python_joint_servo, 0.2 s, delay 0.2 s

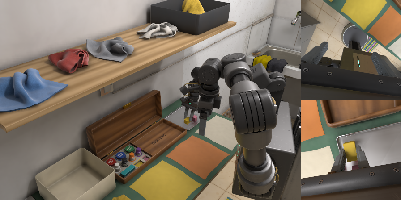R joints 111 71 -117 117 -68 9 67, 436 -415 60, 10 24 -97, 93 -37 0, 26. L joints 170 25 -105 117 -70 73 -173, 274 156 455, 0 0 -100, 1 -100 0, 110. Torso joints 664. Base. Camera 188 1019 1060, 28 -81 -52, -94 -33 0
right.servo_j([1.946, 1.246, -2.039, 2.036, -1.179, 0.159, 1.175])
right.gripper.move(0.026)
left.servo_j([2.961, 0.432, -1.832, 2.046, -1.229, 1.272, -3.027])
left.gripper.move(0.110)
torso.move(0.664)
base.move(0.000, 0.000, 0.000)

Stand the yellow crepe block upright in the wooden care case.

right.servo_j([1.949, 1.150, -1.990, 2.055, -1.187, 0.177, 1.297])
right.gripper.move(0.021)
left.servo_j([2.961, 0.433, -1.833, 2.047, -1.229, 1.271, -3.029])
